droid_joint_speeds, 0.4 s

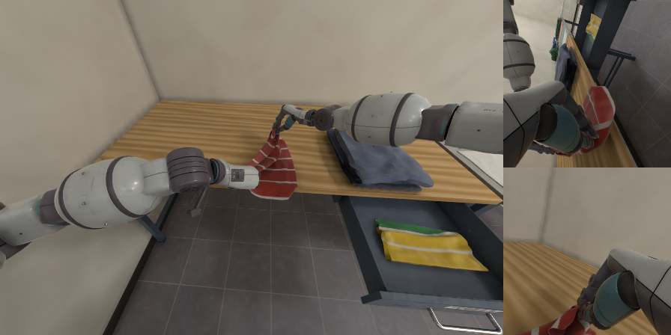R joints -56 143 67 81 99 -4 18, 947 -52 898, 21 50 -84, 83 36 43, 0, tips 20 44 154, 31 61 154, 6 63 155. L joints 80 53 -61 136 39 -57 -19, 619 66 883, 66 7 -75, -10 100 0, 0, tips 19 -52 154, 29 -65 155, 5 -64 155. Torso joints 377. Base. Head 5 45. Camera 235 8 1329, 70 6 -71, 9 -100 0

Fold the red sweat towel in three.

[-0.04, -0.01, 0.07, 0.00, 0.02, -0.04, -0.07, 1.00, 0.000, 0.000, 0.000, 0.000, 0.000, 0.000, 0.000, 0.000, 0.000, -0.01, 0.01, 0.00, 0.01, -0.02, 0.01, 0.00, 1.00, 0.000, 0.000, 0.000, 0.000, 0.000, 0.000, 0.000, 0.000, 0.000, 0.000, 0.000, 0.000, 0.000, 0.00, 0.00]
